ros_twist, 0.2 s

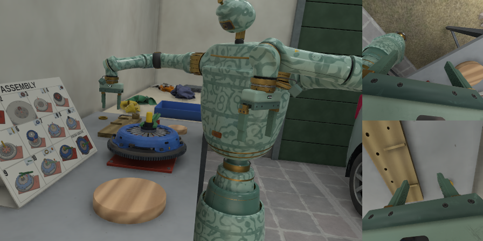R 408 -525 91, -1 1 -100, 75 -66 -1, 66. L 373 364 190, 1 1 -100, 100 3 1, 110. Base. Camera 996 839 386, -59 -77 -23, -80 59 9

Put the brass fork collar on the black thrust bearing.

right_twist: {linear: {x: 0.003, y: -0.227, z: -0.063}, angular: {x: 0.00, y: -0.01, z: 0.01}}
right_gripper: {position: 0.066}
left_twist: {linear: {x: 0.000, y: 0.000, z: 0.000}, angular: {x: 0.00, y: 0.00, z: 0.00}}
left_gripper: {position: 0.110}
cmd_vel: {linear: {x: 0.000, y: 0.000}, angular: {z: 0.00}}
